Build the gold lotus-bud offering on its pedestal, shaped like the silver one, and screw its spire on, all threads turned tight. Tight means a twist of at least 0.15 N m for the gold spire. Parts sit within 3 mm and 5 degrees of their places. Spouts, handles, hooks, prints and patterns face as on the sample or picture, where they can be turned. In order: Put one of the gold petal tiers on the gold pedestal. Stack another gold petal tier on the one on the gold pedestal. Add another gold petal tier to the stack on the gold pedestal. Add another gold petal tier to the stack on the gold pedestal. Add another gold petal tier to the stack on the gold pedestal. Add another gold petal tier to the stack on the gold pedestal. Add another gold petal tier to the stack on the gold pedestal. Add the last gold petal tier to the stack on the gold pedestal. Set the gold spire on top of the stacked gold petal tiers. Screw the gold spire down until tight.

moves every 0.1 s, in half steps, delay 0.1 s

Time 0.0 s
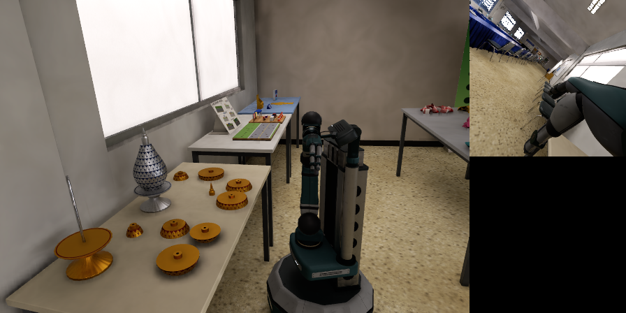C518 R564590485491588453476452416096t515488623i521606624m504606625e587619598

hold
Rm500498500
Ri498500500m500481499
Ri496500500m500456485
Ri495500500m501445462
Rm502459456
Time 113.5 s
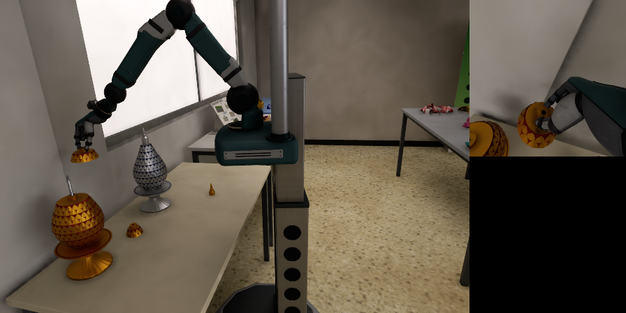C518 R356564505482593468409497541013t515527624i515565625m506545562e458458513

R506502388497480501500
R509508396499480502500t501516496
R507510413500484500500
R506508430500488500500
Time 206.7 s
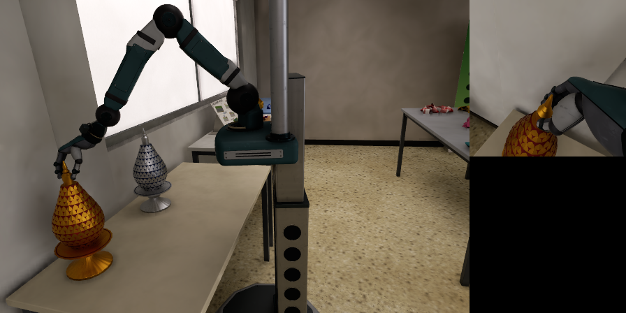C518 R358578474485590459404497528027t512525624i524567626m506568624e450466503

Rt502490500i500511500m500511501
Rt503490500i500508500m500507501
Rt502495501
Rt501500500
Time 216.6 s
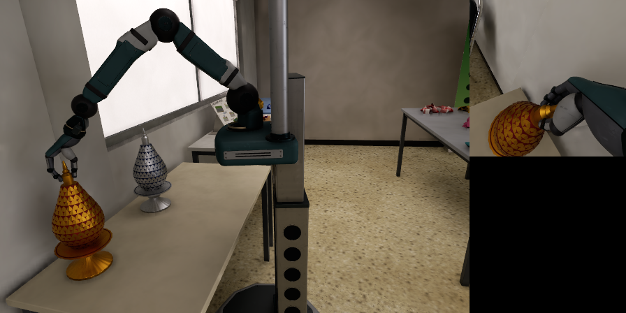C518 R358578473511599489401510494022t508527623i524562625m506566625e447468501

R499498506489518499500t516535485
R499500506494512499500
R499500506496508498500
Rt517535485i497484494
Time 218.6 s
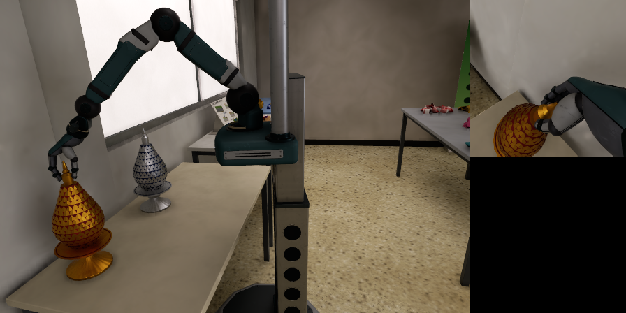C518 R357578474509598481401511505032t514522624i524568625m506569625e448468502

Rt501497500
R502496501t500496500i500506500m501505500
R502488501t500492500i500509500m501509500
R502474501t500493500
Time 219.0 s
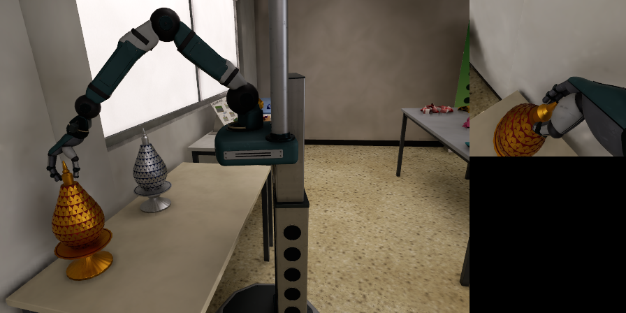C518 R358577474509598481401511505047t515515624i524578625m506578625e448467502

R502454501m500505500
R505436503
R514422504
R522416506
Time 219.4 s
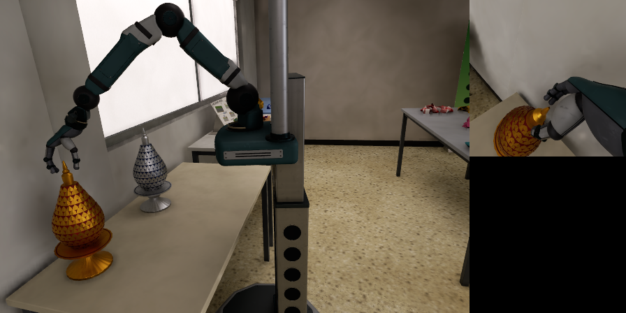C518 R358567474509598481401510505059t515510624i524584625m507584625e454462503

R528428506
R532446508
R525466507
R517482506
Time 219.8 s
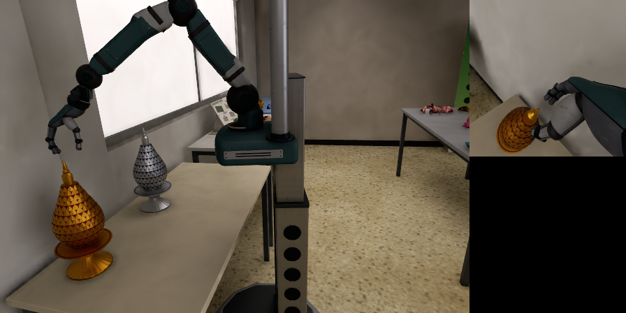C518 R364553476509598481401510505059t515510624i524584625m507584625e464456505

R510494502
hold
R500500500
hold
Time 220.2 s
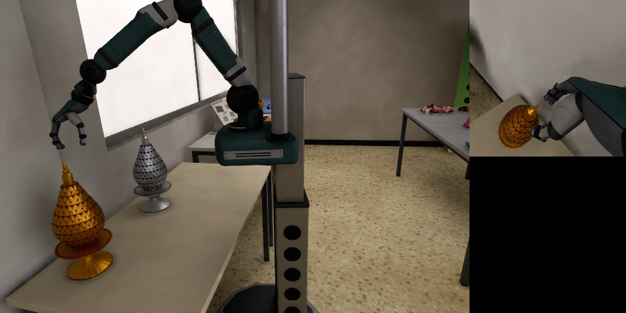C518 R366552476509598481401511505059t515510624i524584625m507584625e465455506

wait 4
R501500498
R502500496
hold
hold
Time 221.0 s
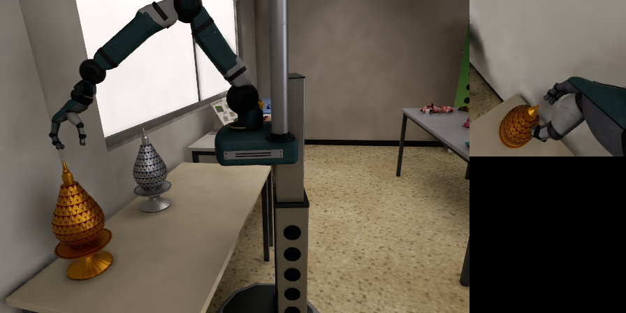C518 R366552476510598481401511505059t515510624i524584625m507584625e465455506

hold
hold
hold
hold
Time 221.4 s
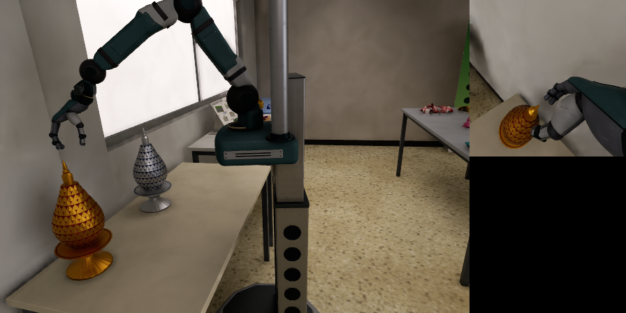C518 R366552476510598481401511505059t515510624i524584625m507584625e465455506

hold
hold
hold
hold
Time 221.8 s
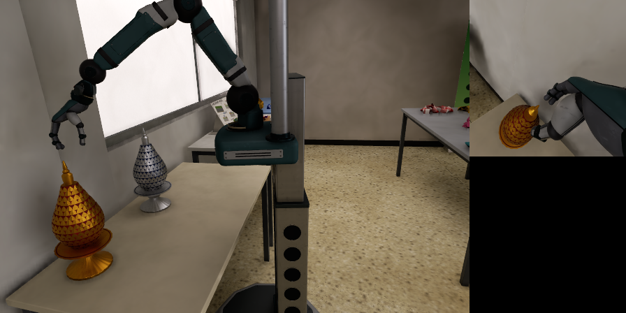C518 R366552476510598481401511505059t515510624i524584625m507584625e465455506

done
